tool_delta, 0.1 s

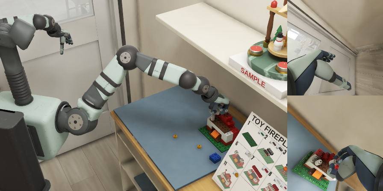R 252 928 1085, 0 100 1, 93 -1 36, 5, tips 15 25 90, 16 50 92, 5 37 56, -8 35 50. L -417 829 1498, 0 100 0, -28 0 -96, 81, tips 13 10 103, 18 -89 104, 3 -89 105, -11 -90 102. Base. Camera 1063, -3 61 80, 100 5 0

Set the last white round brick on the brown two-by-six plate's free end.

R459499506499500490495t501503499i500497499m500500500r500500500 L500501500 B500500500
